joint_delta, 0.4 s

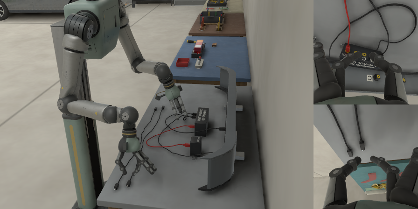R joints -15 13 27 108 -13 -90 -9, 358 -533 68, 4 -35 -94, 100 0 4, 21, tips 0 -20 145, 23 103 129, 0 18 147, -23 103 129. L joints 17 6 -46 99 -23 -96 -6, 488 -14 113, 36 8 -93, -25 97 -1, 19, tips 0 18 144, 23 -97 134, 0 -18 146, -23 -97 134. Torso joints 938. Base. Camera 754 -1608 896, -22 88 -42, 97 22 -4

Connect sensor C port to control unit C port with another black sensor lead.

R501500500499500500500501t500500500i500500500m500499500r500499501 L406543553620583396592502t500501500i500495496m500500500r500495496 B500500500
